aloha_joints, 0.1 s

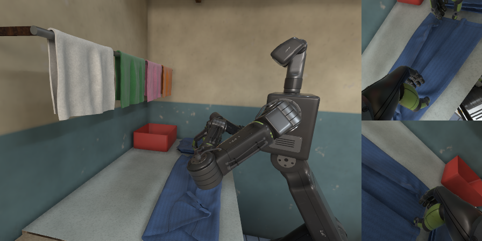R joints 40 22 -49 112 -150 94 -145, 449 -56 76, -13 -6 -99, 92 36 -14, 35, tips 15 22 125, 21 72 126, 4 72 126, -13 72 122, -27 74 109. L joints 46 47 -62 138 53 -104 78, 291 148 83, -42 -1 -91, -91 -1 42, 36, tips 15 -21 124, 21 -73 125, 4 -72 125, -12 -73 122, -27 -75 109. Torso joints 465. Base. Camera 20 913 487, 51 -84 -21, -85 -52 4
[0.798, 0.823, -1.076, 2.416, 0.927, -1.808, 1.358, 0.38, 0.015, -0.021, 0.124, 0.021, -0.073, 0.125, 0.004, -0.072, 0.125, -0.012, -0.073, 0.122, -0.027, -0.075, 0.109, 0.694, 0.388, -0.847, 1.955, -2.615, 1.645, -2.523, 0.37, 0.015, 0.022, 0.125, 0.021, 0.072, 0.126, 0.004, 0.072, 0.126, -0.013, 0.072, 0.122, -0.027, 0.074, 0.109, 0.465, 0.000, 0.000, 0.000]

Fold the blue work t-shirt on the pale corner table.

[0.839, 0.792, -1.082, 2.351, 0.901, -1.759, 1.247, 0.38, 0.015, -0.021, 0.124, 0.021, -0.073, 0.126, 0.004, -0.073, 0.125, -0.013, -0.073, 0.122, -0.027, -0.075, 0.109, 0.703, 0.480, -0.897, 2.031, -2.568, 1.580, -2.491, 0.37, 0.015, 0.021, 0.125, 0.021, 0.073, 0.126, 0.004, 0.073, 0.126, -0.013, 0.073, 0.122, -0.027, 0.075, 0.109, 0.465, 0.000, 0.000, -0.001]
